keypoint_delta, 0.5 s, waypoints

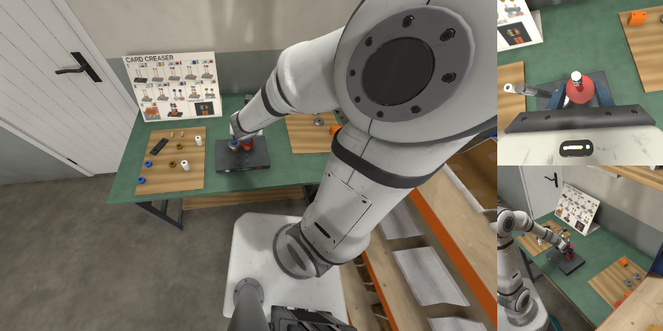R -5 497 475, 2 77 64, 100 0 -3, 53. Base. Camera 646, 0 85 53, 100 0 0

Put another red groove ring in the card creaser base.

R500535500509500500489500501 B500500500
